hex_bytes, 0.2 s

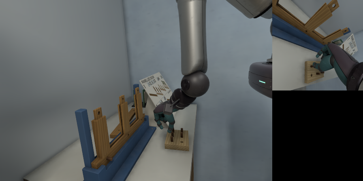R 91 275 539, 9 97 24, -70 -11 71, 11, tips 15 28 125, 15 65 126, 7 43 74, -10 40 66, -22 39 59. Base. Camera 377, -2 21 98, 100 9 0

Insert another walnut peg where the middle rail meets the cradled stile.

7497F182381F6C36A2E17800800800800800800800800800800800800800800800800800800
